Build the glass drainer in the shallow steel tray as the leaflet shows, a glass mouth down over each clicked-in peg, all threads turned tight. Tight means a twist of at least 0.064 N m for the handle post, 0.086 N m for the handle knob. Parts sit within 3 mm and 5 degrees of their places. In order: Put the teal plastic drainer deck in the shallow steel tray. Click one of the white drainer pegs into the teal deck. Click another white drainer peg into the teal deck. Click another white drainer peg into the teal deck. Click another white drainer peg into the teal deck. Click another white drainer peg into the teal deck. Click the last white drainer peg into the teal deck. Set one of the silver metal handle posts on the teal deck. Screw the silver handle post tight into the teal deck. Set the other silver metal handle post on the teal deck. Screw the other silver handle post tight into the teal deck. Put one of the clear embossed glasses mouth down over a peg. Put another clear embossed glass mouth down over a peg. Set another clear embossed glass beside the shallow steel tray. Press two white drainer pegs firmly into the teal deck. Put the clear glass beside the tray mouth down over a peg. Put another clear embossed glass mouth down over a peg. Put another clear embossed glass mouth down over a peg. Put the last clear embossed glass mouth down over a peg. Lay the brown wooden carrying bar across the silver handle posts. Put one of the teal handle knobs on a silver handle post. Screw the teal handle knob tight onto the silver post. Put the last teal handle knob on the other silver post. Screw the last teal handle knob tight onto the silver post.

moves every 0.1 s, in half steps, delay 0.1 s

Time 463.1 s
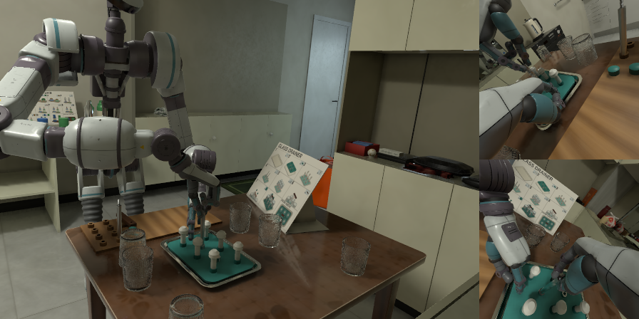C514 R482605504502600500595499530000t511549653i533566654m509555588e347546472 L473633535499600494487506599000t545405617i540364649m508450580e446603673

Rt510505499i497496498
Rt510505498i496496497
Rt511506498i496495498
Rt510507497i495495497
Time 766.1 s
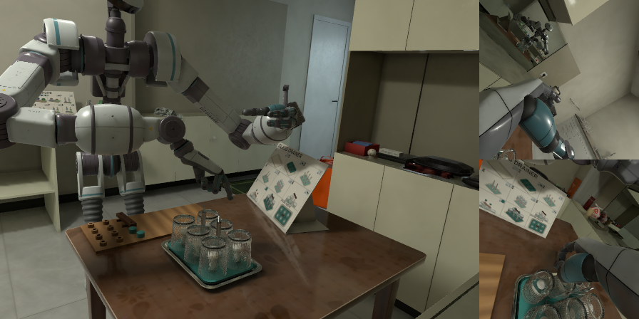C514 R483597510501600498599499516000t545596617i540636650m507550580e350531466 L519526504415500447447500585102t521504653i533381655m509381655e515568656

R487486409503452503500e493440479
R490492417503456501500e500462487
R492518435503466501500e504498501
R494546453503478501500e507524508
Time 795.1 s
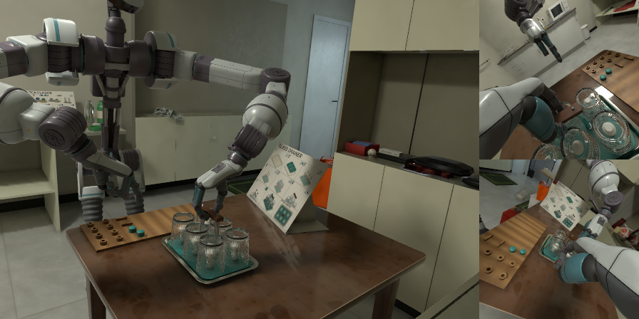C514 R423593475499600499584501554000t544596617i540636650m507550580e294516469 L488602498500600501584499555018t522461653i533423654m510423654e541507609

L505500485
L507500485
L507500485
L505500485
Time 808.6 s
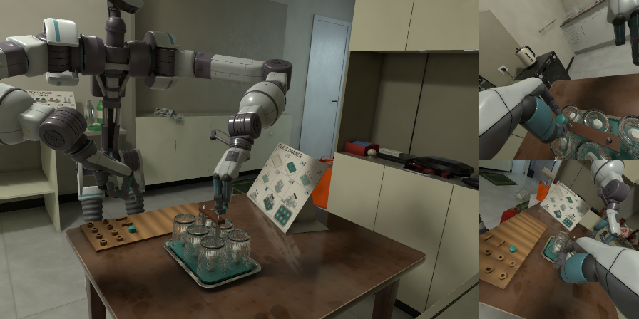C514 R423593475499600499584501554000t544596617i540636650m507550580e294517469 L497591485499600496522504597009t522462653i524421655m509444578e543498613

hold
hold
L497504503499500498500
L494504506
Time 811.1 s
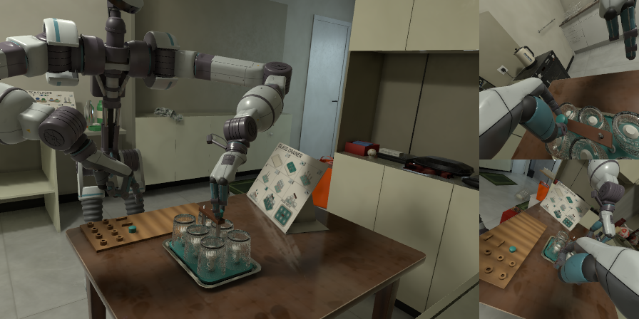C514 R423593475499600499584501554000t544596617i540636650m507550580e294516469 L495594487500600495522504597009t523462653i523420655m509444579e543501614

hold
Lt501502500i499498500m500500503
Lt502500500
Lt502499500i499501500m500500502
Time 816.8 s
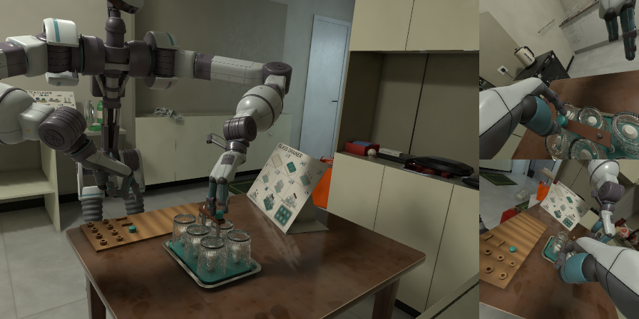C514 R422593475499600499584501554000t544596617i540636650m507550580e294516469 L495594488500600495522505597000t507454653i538427656m509444586e543501614

Lt497503500i504497499
Lt502506500i498494500
Lt510509500i490492500
Lt517509500i484492500
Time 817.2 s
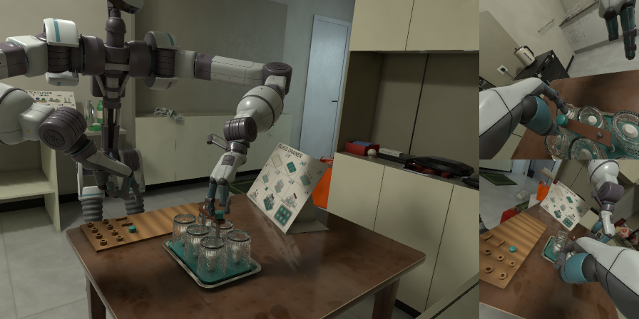C514 R423593475499600499584501554000t544596617i540636650m507550580e294516469 L495595488500600495522504597004t506458653i540423655m509444586e543501614

Lt516507500i485495500
Lt510500500i491501500
Lt505494499i498507499
Lt502489498i501511499
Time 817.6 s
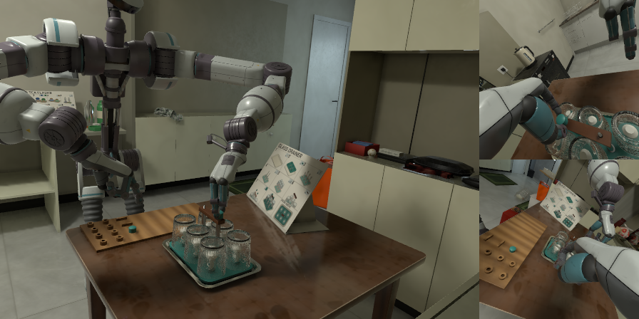C514 R423593475499600499584501554000t544596617i540636650m507550580e294516469 L495595488500600495522504597013t523464654i523417655m509444586e543501614

Lt499491498i502510498
Lt498492498
Lt497492499i503509498
Lt495491499i504510498
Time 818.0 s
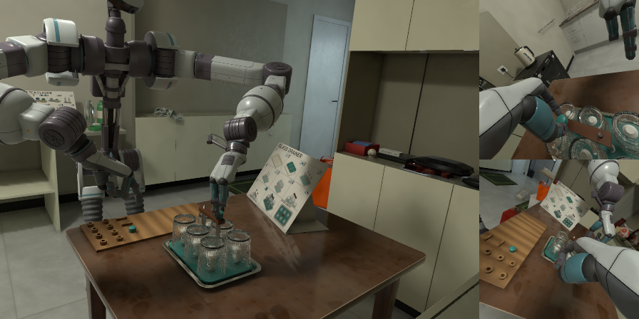C514 R423593475499600499584501554000t544596617i540636650m507550580e294516469 L495595487500600495522504597008t523461653i524420655m509444586e543501614

Lt494490499i506510498
Lt493489498i506512498
Lt495488498i506513497
Lt496488498i504513497
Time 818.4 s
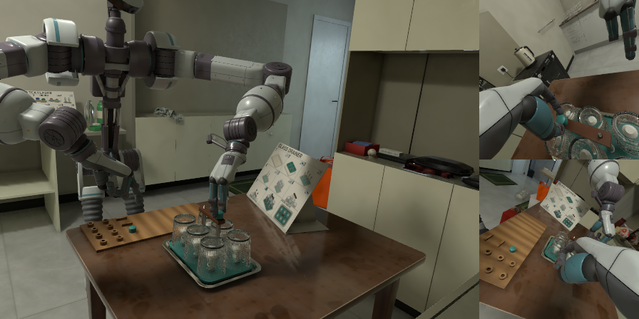C514 R422593475499600499584501554000t544596617i540636650m507550580e294516469 L495594488500600495522504597005t513458654i532422656m509444586e543501614

Lt499488499i502512498
Lt496497500i503504500
Lt496501500i504500500
Lt495502500i504498499
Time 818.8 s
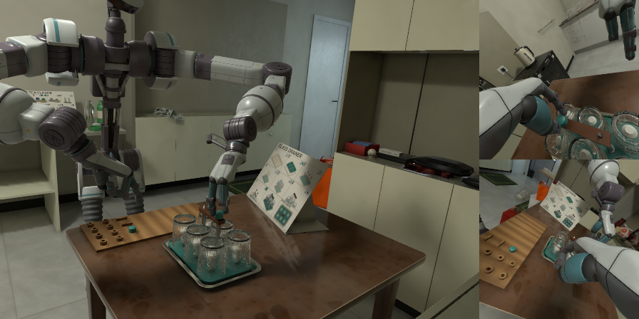C514 R422593475499600499584501554000t544596617i540636650m507550580e294516469 L495594488500600495522504597000t507454654i539427656m509444586e543501614

Lt499505500i500496499
Lt507508500i494493500
Lt515510500i486491500
Lt518508499i484493500
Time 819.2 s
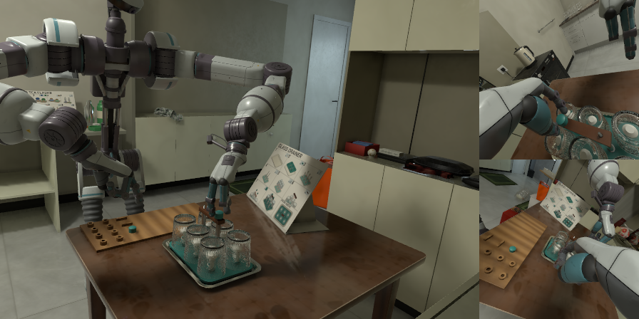C514 R423593475499600499584501554000t544596617i540636650m507550580e294516469 L495595488500600495522504597007t508460654i537421655m509444586e543501614

Lt513503500i488498500
Lt507496499i495505500
Lt502491499i500510499
Lt501489498i502511498
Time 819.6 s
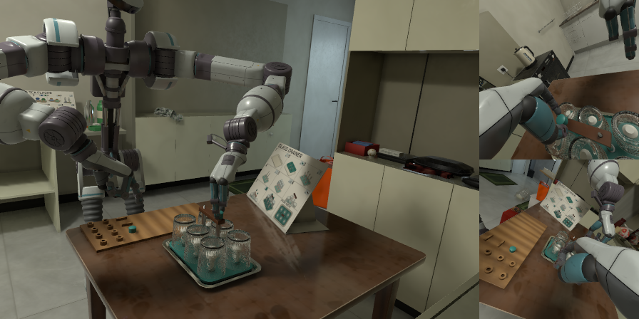C514 R423593475499600499584501554000t544596617i540636650m507550580e294516469 L495595488500600495522504597011t524463653i523418655m509444586e543501614

Lt498492499
Lt497492498i502509498
Lt496492498i504510498
Lt495491498i506510498
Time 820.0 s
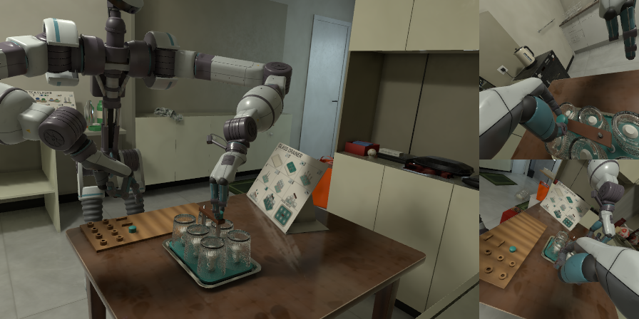C514 R423593475499600499584501554000t544596617i540636650m507550580e294516469 L495594488500600495522504597008t522460653i524420655m509444586e543501614

Lt494490499i506511498
Lt494489499i506512498
Lt496488499i505512498
Lt497488498i503512497
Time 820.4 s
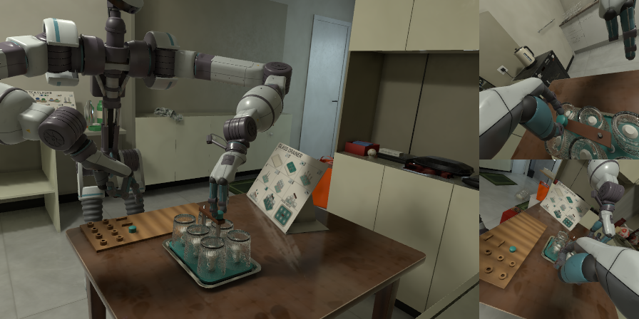C514 R423593475499600499584501554000t544596617i540636650m507550580e294516469 L495594488500600495522504597003t512457654i534423656m509444586e543501614

Lt500489499i501512497
Lt496499500i503502499
Lt495502500i504499500
Lt497504500i502496500
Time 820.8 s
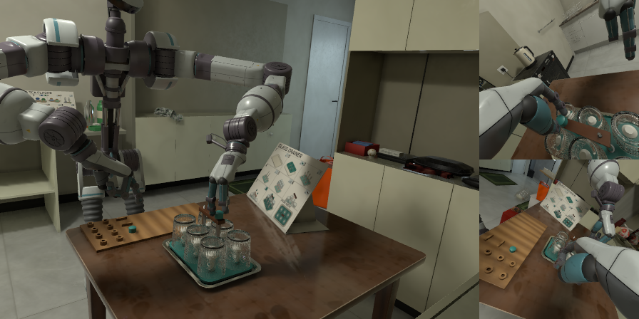C514 R422593475499600499584501554000t544596617i540636650m507550580e294516469 L495594488500600495522504597000t506454654i540427655m509444586e543501614

Lt504507500i497493500
Lt512510500i489491500
Lt518509500i484492500
Lt515505500i486497500
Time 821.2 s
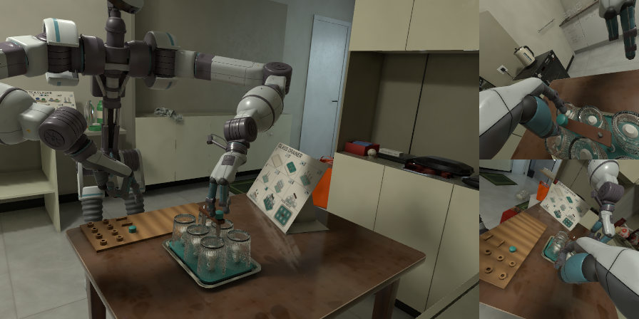C514 R423593475499600499584501554000t544596617i540636650m507550580e294516469 L495595488500600495522504597010t512462654i534419655m509444586e543501614

Lt509499499i493502499
Lt503493499i498508499
Lt501489498i501511498
Lt498491499
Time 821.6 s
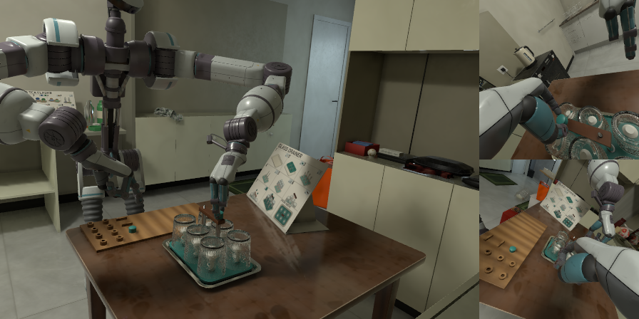C514 R423593475499600499584501554000t544596617i540636650m507550580e294516469 L495595487500600495522504597009t524461653i523419655m509444586e543501614

Li502509498
L500502500t496492498i503509498
Lt495492498i505510498
Lt494491498i506511498
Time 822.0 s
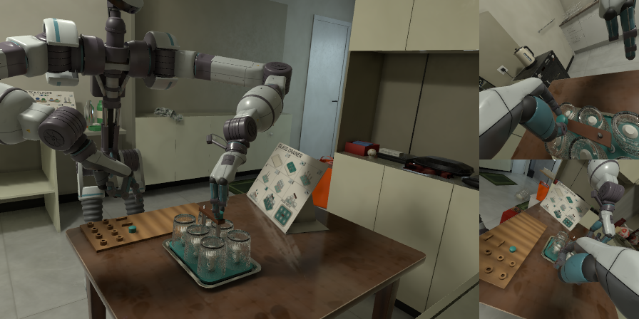C514 R423593475499600499584501554000t544596617i540636650m507550580e294516469 L495594487500600495522504597008t521460653i525420655m509444586e543501614

Lt494489499i507512498
Lt494488499i505512498
Lt496487499i504512498
Lt499488498i502511497
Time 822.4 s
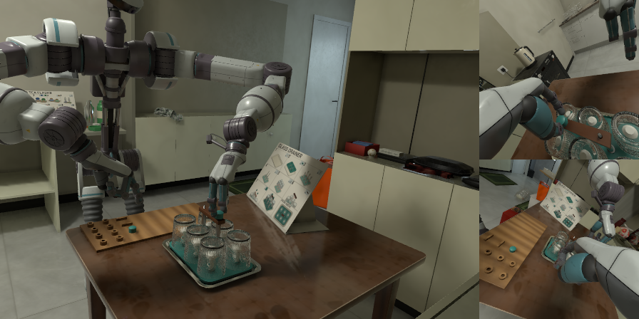C514 R422593475499600499584501554000t544596617i540636650m507550580e294516469 L495594487500600495522504597002t511457654i535424655m509444586e543501614

Lt497497500i504503500
Lt496501500i504499500
Lt496503500i504497500
Lt500506500i499495500
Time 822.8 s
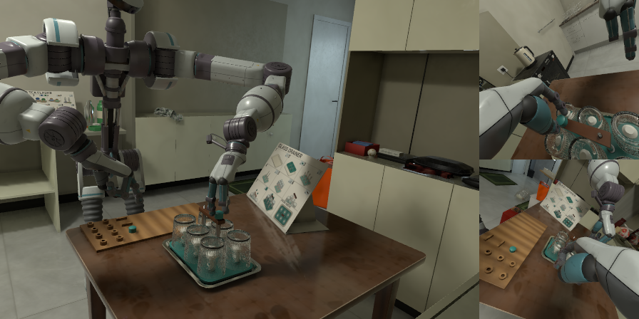C514 R423593475499600499584501554000t544596617i540636650m507550580e294516469 L495595488500600495522504597000t505454654i541427655m509444586e543501614

Lt508509500i492492500
Lt516510500i485491500
Lt517507500i484494500
Lt512501499i490499499
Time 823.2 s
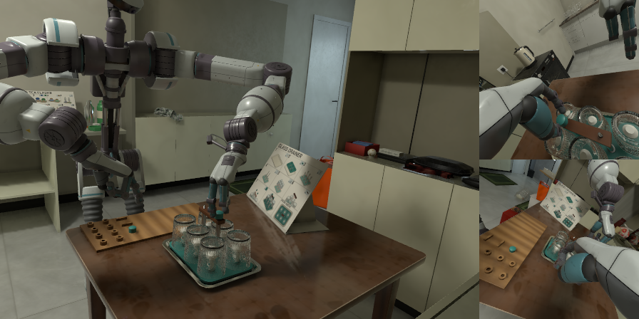C514 R423593475499600499584501554000t544596617i540636650m507550580e294516469 L495595487500600495522504597012t516464654i530417655m509444586e543501614

Lt506495499i496506499
Lt502490499i500510499
Lt499490499i501511499
Lt498492498
